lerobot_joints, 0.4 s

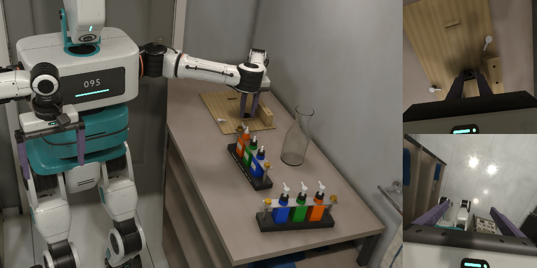R joints 121 47 -91 121 -61 97 -104, 333 -168 257, 0 0 -100, 0 -100 0, 128. L joints 89 48 103 93 92 77 21, 28 684 22, 0 1 -100, 31 95 1, 34. Torso joints 326. Base. Camera 1310 -381 1088, -67 45 -58, 49 87 10
{"right_j1.pos": 120.7, "right_j2.pos": 46.6, "right_j3.pos": -91.1, "right_j4.pos": 121.4, "right_j5.pos": -60.8, "right_j6.pos": 96.9, "right_j7.pos": -103.6, "right_grip.pos": 100, "left_j1.pos": 88.7, "left_j2.pos": 47.6, "left_j3.pos": 103.3, "left_j4.pos": 93.4, "left_j5.pos": 91.9, "left_j6.pos": 77.4, "left_j7.pos": 20.9, "left_grip.pos": 26, "t1.pos": 325.9, "forward.pos": 0.0, "left.pos": 0.0, "turn_left.pos": 0.0}

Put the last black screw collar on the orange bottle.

{"right_j1.pos": 120.7, "right_j2.pos": 46.6, "right_j3.pos": -91.1, "right_j4.pos": 121.4, "right_j5.pos": -60.8, "right_j6.pos": 96.8, "right_j7.pos": -103.6, "right_grip.pos": 100, "left_j1.pos": 89.0, "left_j2.pos": 47.4, "left_j3.pos": 102.7, "left_j4.pos": 93.6, "left_j5.pos": 91.8, "left_j6.pos": 77.8, "left_j7.pos": 20.9, "left_grip.pos": 13, "t1.pos": 325.9, "forward.pos": 0.0, "left.pos": 0.0, "turn_left.pos": 0.0}
